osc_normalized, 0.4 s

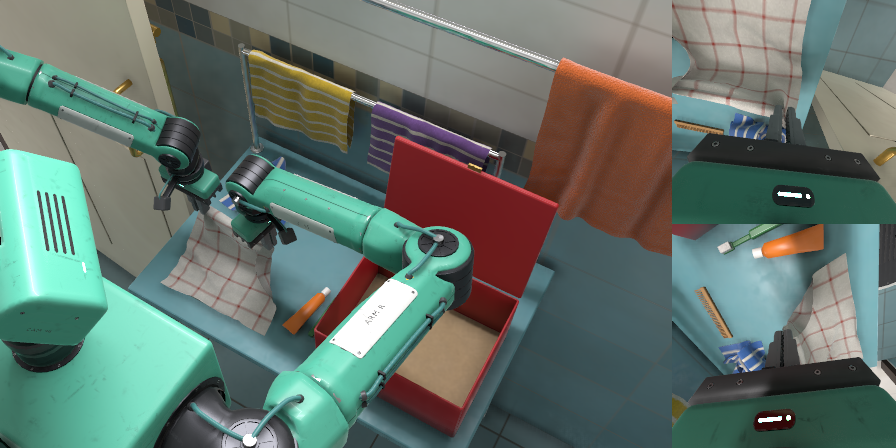R 518 72 119, 9 0 -100, -98 18 -9, 2. L 517 239 119, 8 1 -100, 0 100 1, 7. Base. Camera -87 -480 1328, 48 31 -82, 53 -85 -1

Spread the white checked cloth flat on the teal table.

[0.012, -0.002, -0.007, 0.000, 0.001, -0.014, 0.92, 0.013, -0.003, -0.008, 0.000, 0.000, 0.000, 0.88, 0.000, 0.000, 0.000]
